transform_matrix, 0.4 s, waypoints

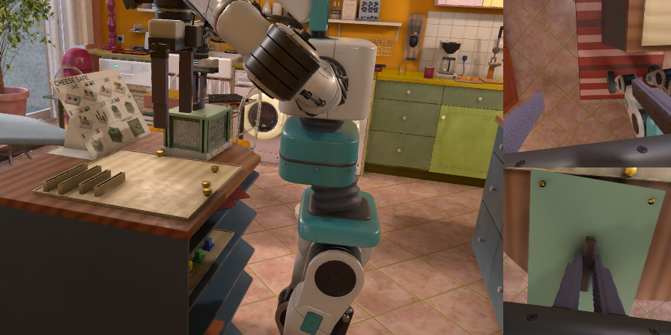R 482 -416 1030, 0 0 -100, 98 -19 0, 15. L 310 370 1170, 0 0 -100, 0 -100 0, 128. Base. Camera 38 1182 1356, 14 -94 -32, -98 -16 5
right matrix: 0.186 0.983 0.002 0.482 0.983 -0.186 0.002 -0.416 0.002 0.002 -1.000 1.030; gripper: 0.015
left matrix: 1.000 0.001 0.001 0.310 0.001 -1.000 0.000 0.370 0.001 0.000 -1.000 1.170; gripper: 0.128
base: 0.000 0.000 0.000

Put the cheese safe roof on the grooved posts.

right gripper: 0.029
